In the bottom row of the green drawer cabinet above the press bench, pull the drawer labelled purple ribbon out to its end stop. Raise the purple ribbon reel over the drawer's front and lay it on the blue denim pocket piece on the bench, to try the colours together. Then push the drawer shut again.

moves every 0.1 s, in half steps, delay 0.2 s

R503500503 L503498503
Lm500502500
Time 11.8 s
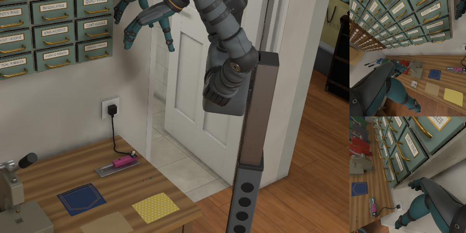C530 R474642652500600500401500513096t515488623i521606624m504606625r487607622l472604602e527619705 L491627568500600500599500487096t515512623i521394624m504394625r487393622l472396602e557629562

Li498500500m500519499r500511501l500502501
Li496500500m500544485r500542494l502524507
Li495500500m502556462r502564467l506554496
Lm502542456r503552448l507562468
Li498500500m502519468r502523454l504539454
Lr501504475l502513465
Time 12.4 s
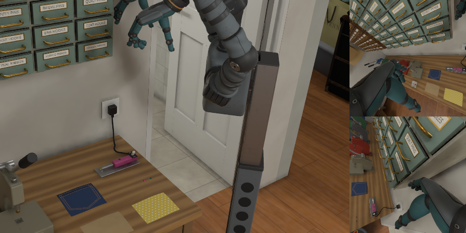C530 R474642652500600500401500513096t515488623i521606624m504606625r487607622l472604602e527619705 L491627568500600500599500487076t515512623i517395624m505447600r488449604l476436606e556629562

Lm500501493l500500484
L503500503i500501500m500500495r500501497l501500495
L499502504500502503500t500494501i499506501r500500498l500499496
L493506508501506508500t500489501i499511501
L488514514500510516500t500488501i500514501
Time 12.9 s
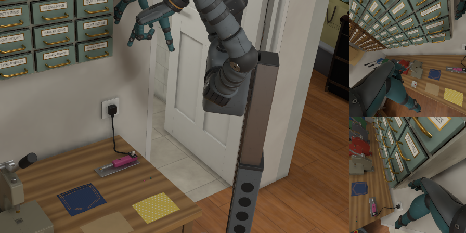C530 R474642652500600500401500513096t515488623i521606624m504606625r487607622l472604602e527619705 L491627568500600500599500486071t515512623i516396624m506456575r490460567l479462562e556629562

L480520517502514523500t500487500i500514500
L475522520502516528500t500487500i500513500
L470524522501518530500t500487500i500512500
L470526522501518530500t500486500i500513500
L469526524504518530500t500488500i500512500
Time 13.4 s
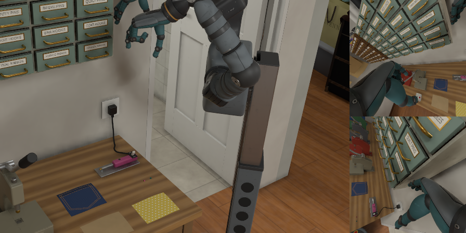C530 R474642652500600500401500513096t515488623i521606624m504606625r487607622l472604602e527619705 L484632572481598502595519475041t515493624i515416625m506456574r490460566l478461560e558637555

L471526525504518530500t500490500i500505500
L470526522502518531500t500493500i500505500
L470528522502520531500t500498499i500506499l501500499
L470528519501520530500t501486496i502519495m500500497r500499498l501500498e444596473
L473522522501516527500t500501500i500501500m500500501r500499500l501500500e462568486
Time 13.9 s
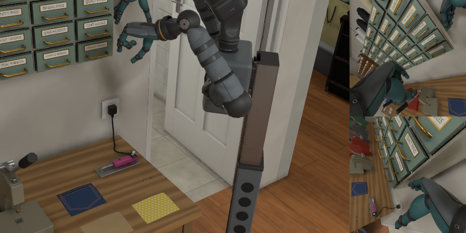C530 R474642652500600500401500513096t515488623i521606624m504606625r487607622l472604602e527619705 L474639578455589509580545460020t515477624i515429625m506457574r490460566l478461560e554655544

L478516523501512520500t501490499i501507499m500500499r500500499l500500499e502532494
L483516517500510516500t500505502i499491503m500500502r500500501l500500501e525508498
L484514513500510516500t500503501e523508498
L470520519501512520500i499493501r500500501
L450532531502516525500
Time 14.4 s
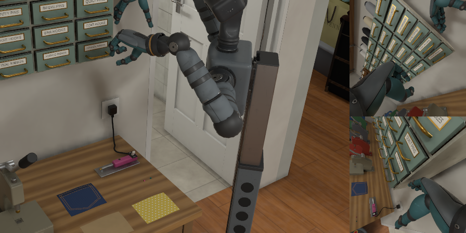C530 R474642652500600500401500513096t515488623i521606624m504606625r487607622l472604602e528619705 L466645583439577517562560450010t516471624i516435625m506457574r490460565l479461559e549669541

L432536539503514524500
L424534545503510518500
L420532550501506511500
L419528551
L423522550500500503500
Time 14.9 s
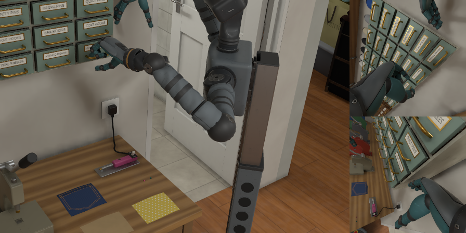C530 R474642652500600500401500513096t515488623i521606624m504606625r487607622l472604602e527619705 L448653592428564526543571445017t515475624i515431625m506457574r490460566l479461560e545672540

L428520546
L445516537
L462512525
L481504513
L495500506500500500500
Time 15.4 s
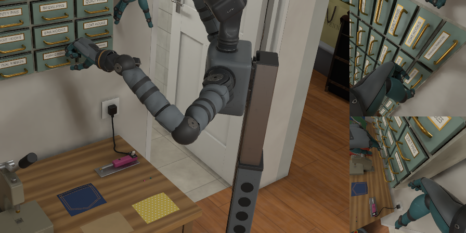C530 R474642652500600500401500513096t515488623i521606624m504606625r487607622l472604602e528619705 L428659604427563527542572444017t515475624i515431625m506457574r490460566l479461560e521680546

hold
hold
hold
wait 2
L506498502
hold
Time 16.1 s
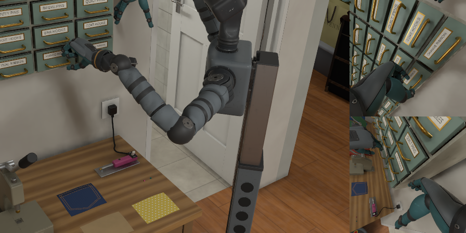C530 R474642652500600500401500513096t515488623i521606624m504606625r487607622l472604602e528619705 L426659605427563527542572445017t515475624i515431625m506457574r490460566l479461560e518681548

hold
L505498504
hold
L499502504t500496500i500503500
L488512508t500495500i500504500
L475522510t500495500i500504500
L470526514t500496500i500504500
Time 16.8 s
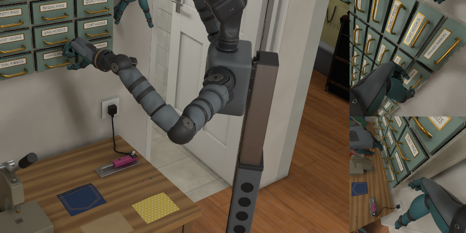C530 R474642652500600500401500513096t515488623i521606624m504606625r487607622l472604602e528619705 L426660605427563527542572445016t515475624i515431625m506457574r490460566l479461560e518681548

L475524513t500496500i500504500
L488512508i500504500
Lt499496500i500505500
Lt499496500i500504500
Lt499496500i500505500
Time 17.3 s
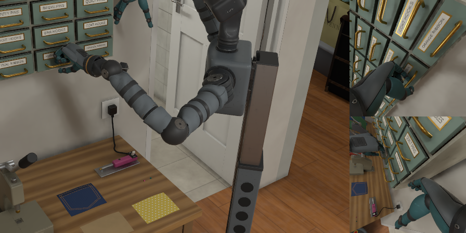C530 R474642652500600500401500513096t515488623i521606624m504606625r487607622l472604602e528619705 L419666607427563527542572445006t516468624i516438625m506457574r490460566l479461560e513684550

Lt500496500i500505500
Lt500496500i500505500
Lt501496500i501505500
Lt500496500i501505500
Lt500499499i500502499
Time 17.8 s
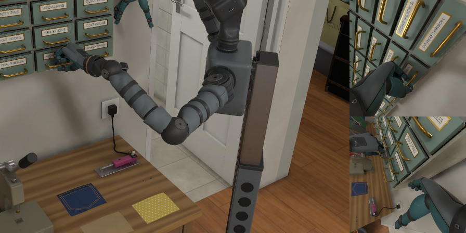C530 R474642652500600500401500513096t515488623i521606624m504606625r487607622l472604602e528619705 L419665607427563527542572445000t515462624i516444626m506457574r490460566l479461560e513684550

L506498500t501493497i501507497m500500499r500500499l500500499
L511498494t501488495i502511495m500500497r500500497l500500497
L520498480t501486495i502513494l501500497
L534496463m500500497r500500497
R507498501 L545496451t501487495i502513495m500500497r500500497l501499498
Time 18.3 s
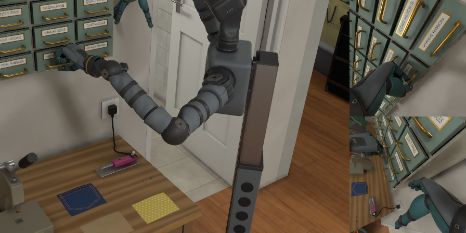C530 R474642652500600500401500513096t515488623i521606624m504606625r487607622l472604602e528619705 L420666606427563527542572444000t515460624i517448625m506457573r490460565l479461558e514684550

L551496441t502486494i503513494m500500497l500500498
L554496438t502485494i503514494m500500497r500500497l500500498
L552496440m500500497r500500497l500500498
L550496445t501484494i499515493m500500497l500499498
L542496457500500500500t502484493i497515492m500500497r500499497l500499498
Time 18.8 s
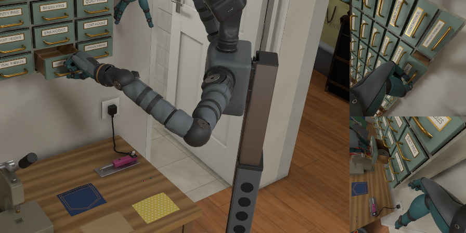C530 R474642652500600500401500513096t515488623i521606624m504606625r487607622l472604602e528619705 L430666592427563526542572445000t516458623i521450624m506456568r490460561l479460555e531678542

L533496468m500500497l500499498
L521494476t505483493i502515493
L514494483i502513495m500499498r499499499l500499499
L513496488
L513496491i499514493r499498499
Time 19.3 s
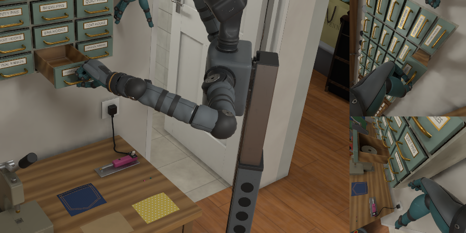C530 R474642652500600500401500513096t515488623i521606624m504606625r487607622l472604602e528619705 L439666581427563526542572445000t514459623i517451623m506456564r490459557l478459552e546670541

Lt502482493i494515492
hold
Lt502483493i499516492
hold
L508494497t502489496i500511495
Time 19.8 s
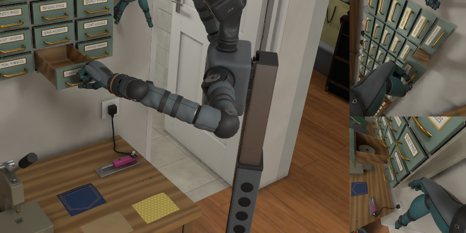C530 R474642653500600500401500514096t515488623i521606624m504606625r487607622l472604602e528619705 L441666579427563526542572445000t515458623i520451625m506455563r490457556l478458551e548670541

L510492495t501497499i501503499
L512488495500498500500t501501500i501500500
L518484492500496497500t501501500i501499500
L522480493498492490500t500501499i500500499
L522472496499486483500t500500499i500502498
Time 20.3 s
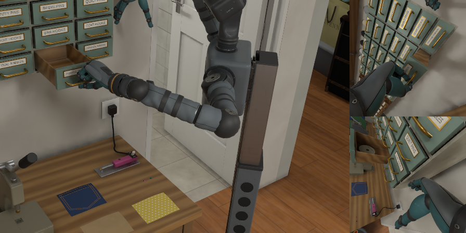C530 R474642652500600500401500513096t515488623i521606624m504606625r487607622l472604602e528619705 L441665579427563526543572445000t514461624i519448626m506455563r490457556l478458551e549669541

L518470500498482477500t500507500i499495499m500501503r500501502l500501501e503460508
L505464504498480475500t500513501i498486501m500500506r501503503l500500503e495444515
R499500504 L495462506499476473500t500517501i497481501m500500506r500502506l500501504e489422525
L491462511499476473500t500519501i497480501m500500506r500501504l501503504
R504500501 L490462512499476473500t500519500i498481500m500500505r500500503l501502505
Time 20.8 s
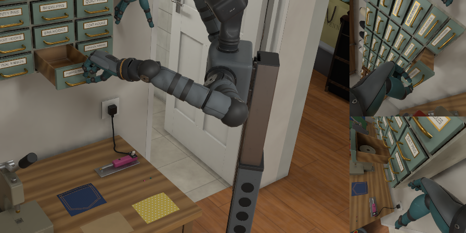C530 R474642652500600500401500513096t515488623i521606624m504606625r487607622l472604602e528619705 L446658576433573517558565450000t515465624i519444625m506456564r490458557l478459552e551658543

L487464515499476473500t500519500i498481500m500501504r500500502
L484468518498478475500t500516500i499485500m500500503r500500502
L480474523498478475500r500500502l500500502
L478482529498476475500m500500501r500500502e452448559
R503500503 L476488534498476475500r500500502e442462555
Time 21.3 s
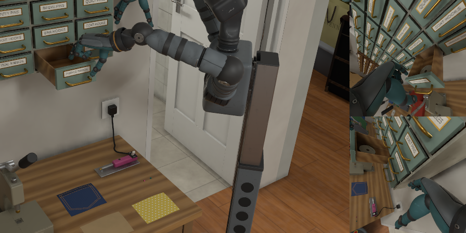C530 R474642652500600500401500513096t515488623i521606624m504606625r487607622l472604602e528619705 L442649579455590502584543468046t515495625i515411626m506457573r490460563l478461558e546634556

L471492536498476475500r500500502e435468560
L469496542498478475500e426480561
L471500546498480475500e415502546
L474502539497482479500e413520530
L478500531497484482500e415534525
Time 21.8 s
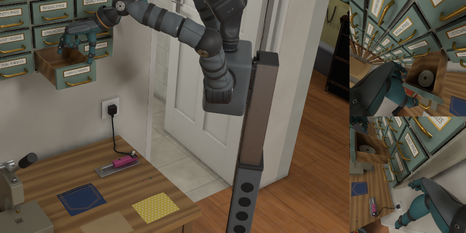C530 R474642652500600500401500513096t515488623i521606624m504606625r487607622l472604602e528619705 L434646587481598494598519488053t515500625i515407626m506456574r490460566l478461560e530623573

L484498528496488486500e418542522
L489500522498490490500e428546519
L495502512501492493500e446540514
L502502504503496497500e468522507
L504498501
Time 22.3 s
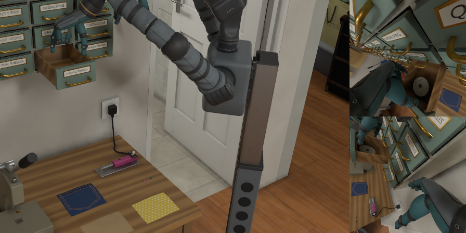C530 R474642652500600500401500513096t515488623i521606624m504606625r487607622l472604602e528619705 L428647596498599490600502502053t515500625i515407626m506456574r490460566l478461560e508632579

L506496502500500500500
hold
hold
L502500504
hold
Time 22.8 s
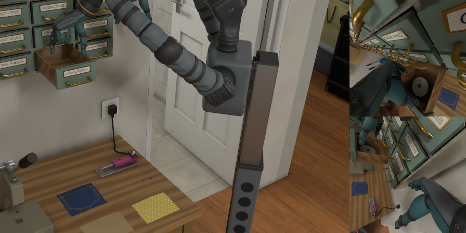C530 R474642652500600500401500513096t515488623i521606624m504606625r487607622l472604602e528619705 L428647596501600491600500504053t515500625i515407626m506456574r490460566l478461560e505634580

L503514503
L503530503
L503544503
L503552503
L503548503
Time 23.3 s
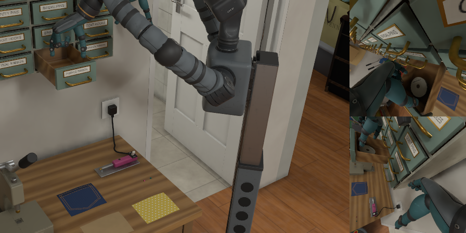C530 R474642652500600500401500513096t515488623i521606624m504606625r487607622l472604602e528619705 L428650596501600491600500504053t515500625i515407626m506456574r490460566l478461560e505636577

L503536503
L505528504
L506524502
L504516501
hold
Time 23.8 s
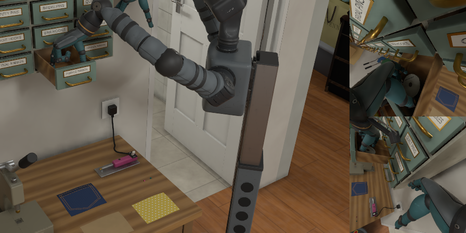C530 R474642652500600500401500513096t515488623i521606624m504606625r487607622l472604602e528619705 L428662596500600491600500504053t515500625i515407626m506456574r490460566l478461560e506640571

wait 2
Lt500497500i500502500
hold
Lt500497500i500503500
Lt500497500i500503500
Lt500497500
Lt500497500i500503500
Lt500497500
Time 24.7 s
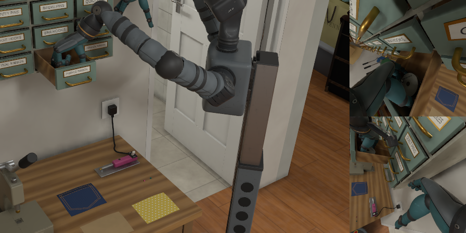C530 R474642652500600500401500513096t515488623i521606624m504606625r487607622l472604602e528619705 L428664596501600491600500504047t515496625i515411626m506456574r490460566l478461560e506641570

Lt500497500i500502500
Lt500497500i500503500
Lt500497500
Lt500501500i500498500
Lt500495500i500504500m500500499r500500499l501500499
Lt501488500i501511500m500500497r500500497l501500497
Lt501483499i501517499
L503496503m500500497r500500497
L503486503t501483498i501517498m500500497r500500497l501500497
L503474503m500500497
L506458502m500500497r500500497
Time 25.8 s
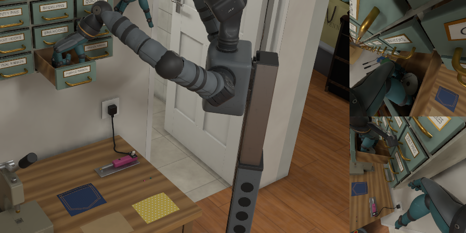C530 R474642652500600500401500513096t515488623i521606624m504606625r487607622l472604602e528619705 L428664596501600491600500504040t515491625i515415626m506456571r490460563l479461557e506641570

L506446502m500500497r500500497l500500498
L503438503
L503444503i501516499m500500497r500499497l500499498
L505462504
L503476505499502502500m500500497l500499498e484506518
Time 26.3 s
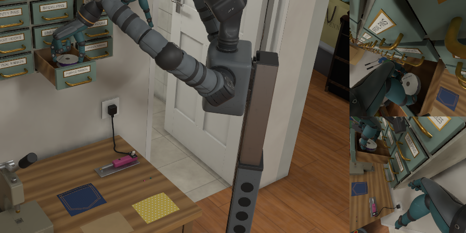C530 R474642652500600500401500513096t515488623i521606624m504606625r487607622l472604602e528619705 L428652596501600491600500504040t515491624i515415625m506456567r490460559l479461554e505636576

L503482503e470528511
L504492498m500499498r499499499l500499499e472528508
L504500498500498500500
hold
Lr500498499l500499500
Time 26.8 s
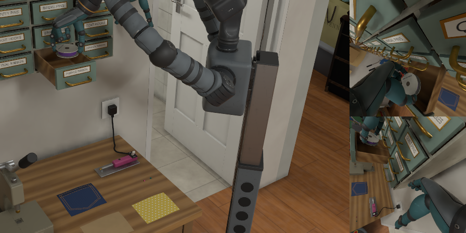C530 R474642652500600500401500513096t515488623i521606624m504606625r487607622l472604602e528619705 L428646596500600491600500503040t515491624i515415625m506456563r490459557l478459551e501638580

hold
hold
L518498492500502503500
L537496476499504507500
L558496458501504511500
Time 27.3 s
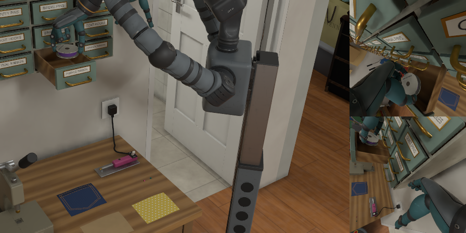C530 R474642652500600500401500513096t515488623i521606624m504606625r487607622l472604602e528619705 L428646596500600491600500504040t515491624i515415625m506455563r490457556l478458551e501638580

L574496445501506514500
L584496440501508517500
L586498440500508518500e557554422
L586508440500508518500
L585522444500510518500
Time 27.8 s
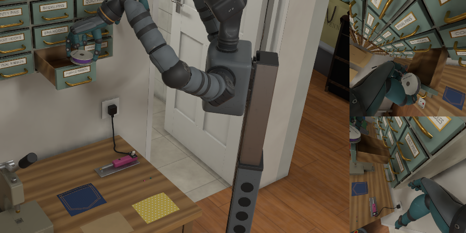C530 R474642652500600500401500513096t515488623i521606624m504606625r487607622l472604602e528619705 L441645585489599491599511500040t515491624i515415625m506455563r490457556l478458551e514646560

L582540454501510520500
L575560465501508517500
L564578478503508515500
L552590492503508515500
L543598500501508514500
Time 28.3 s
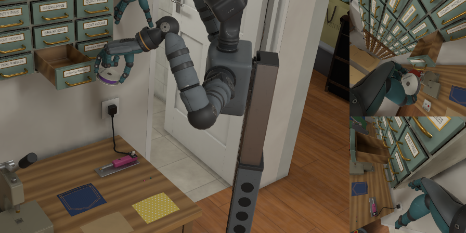C530 R474642652500600500401500513096t515488623i521606624m504606625r487607622l472604602e528619705 L465654569468595494595531491040t515491624i515415625m506455562r490457556l478458551e533668543

L539600504501506511500e585600512
L532600506501506508500e588594523
L526602509502506507500
L514602515502506504500
L501600517
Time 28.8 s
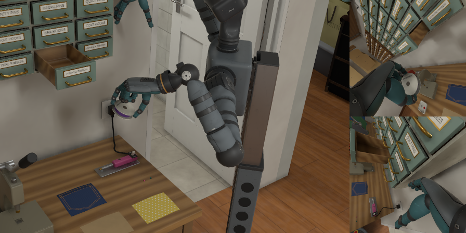C530 R474642652500600500401500513096t515488623i521606624m504606625r487607622l472604602e527619705 L476681569455589497589544486040t515491624i515415625m506455562r490457556l478458551e556697543

L490600521500504497500
L479598524498504493500
L466592527496502489500
L458588527496500486500
L450582531497500485500
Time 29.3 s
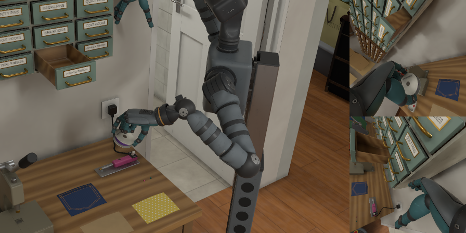C530 R474642652500600500401500513096t515488623i521606624m504606625r487607622l472604602e527619705 L474709574456590499588543482040t515491624i515415625m506455562r490457556l478458551e570712553

L443576532497500482500
L444568531497500482500
L447562528496500483500e411442468
L452552525496498486500
L460542518496498489500
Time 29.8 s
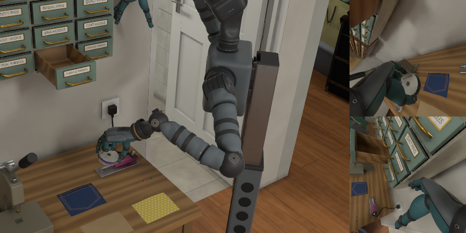C530 R474642652500600500401500513096t515488623i521606624m504606625r487607622l472604602e527619705 L460732582471596497594528480040t515491624i515415625m506455562r490457556l478458551e555708547

L467534511498498490500e442488503
L469534508498496490500e453532520
L463544515496498489500e453568539
L449562525495500485500
L444576531496500483500
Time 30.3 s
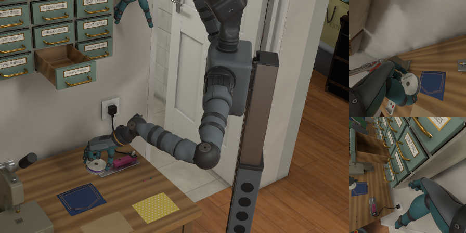C530 R474642652500600500401500513096t515488623i521606624m504606625r487607622l472604602e528619705 L450746586483598495597516480040t515491624i515415625m506455562r490457556l478458551e536701545

L450584528497500485500
L465590520498500490500
L482592508498498496500
L496582502498498499500
L503564497
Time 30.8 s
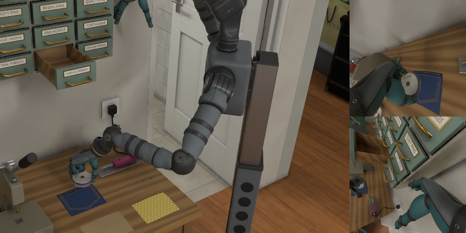C530 R473642652500600500401500514096t515488623i521606624m504606625r487607622l472604602e528619705 L436768593497600492598501479040t515491624i515415625m506455562r490457556l478458551e521719561

L503544497
L504530498
L503516500
hold
hold
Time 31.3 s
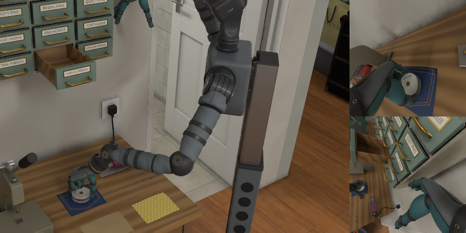C530 R474642652500600500401500513096t515488623i521606624m504606625r487607622l472604602e528619705 L436784594498600491598500480040t515491624i515415625m506455562r490457556l478458551e521725567

hold
hold
L503498500
L501498498
hold
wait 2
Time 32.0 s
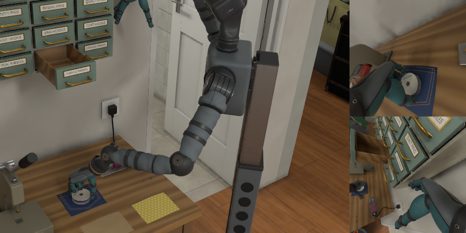C530 R474642652500600500401500513096t515488623i521606624m504606625r487607622l472604602e528619705 L436785593498600491598500480040t515491624i515415625m506455562r490457556l478458551e521725567

L502500501t500492500i501508500
L502502501t500499500i500501500
Lt500501500i500499500
Lt500501500i500498500
Lt500502500i500498500
L503496503t500503500i500498500
L504480501t500508500i500493500m500501504r500501504l501502502
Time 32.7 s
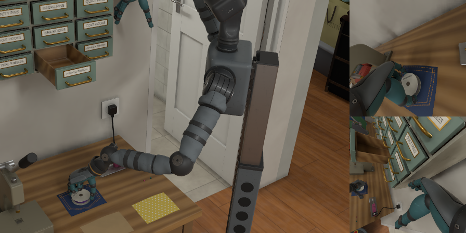C530 R474642652500600500401500513096t515488623i521606624m504606625r487607622l472604602e528619705 L435785593498600491598500480043t515492624i515413625m506455562r490457556l478458551e521725568

L504460501t500507500i500494500m500501506l500501503
L504436498m500499507r500502507l501502506
L507418495502502501500m500500506l500500504
L512404489503502503500m500500506r500500503l500500502
L517402483505504504500m500501504r500500502l500500502
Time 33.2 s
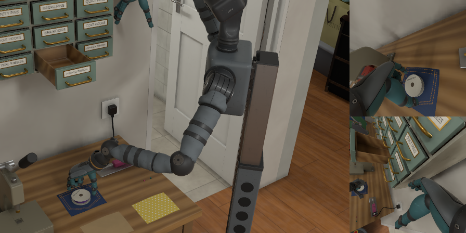C530 R474642652500600500401500513096t515488623i521606624m504606625r487607622l472604602e528619705 L436777593498600491598500480054t515500625i515406626m506456568r490458560l478460554e521723565

L521402479505506507500r500500502
L525404474505506507500m500500501
L528402471506506508500r500500502l500500501
L526404470506506508500r500501501
L525410471506506508500
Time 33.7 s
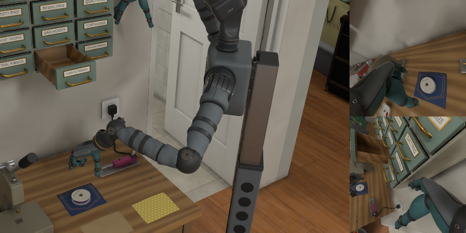C530 R474642652500600500401500513096t515488623i521606624m504606625r487607622l472604602e528619705 L440751588492600495597506476054t515500625i515406626m506456574r490459565l478460558e526710553

L525414474505504507500l501501501
L521424479505504507500e528436477
L520434483506506505500e522490493
L520440483505504504500
L521432479503504505500
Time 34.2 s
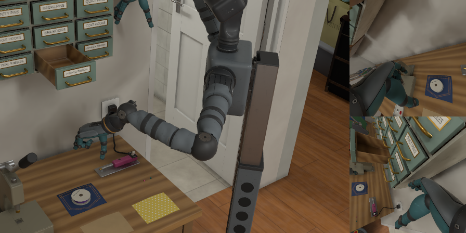C530 R474642652500600500401500513096t515488623i521606624m504606625r487607622l472604602e528619705 L446727580484599500595515472054t515500625i515406626m506456574r490460566l479461559e535690542

L524418476503506508500
L526408473505506510500
L525402474506504511500
L522400477508504512500
L520400480507504514500
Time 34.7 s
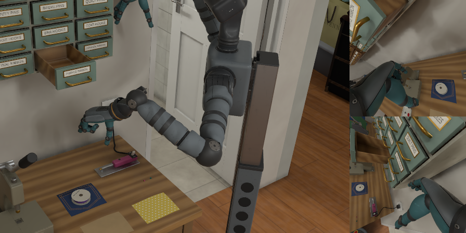C530 R474642652500600500401500513096t515488623i521606624m504606625r487607622l472604602e528619705 L451706574478597506592523468054t515500625i515406626m506456574r490460566l479461560e538696543

L517400483507504517500
L516398487509502521500
L511402496510500525500
L503408505510500525500
L494428516507500519500
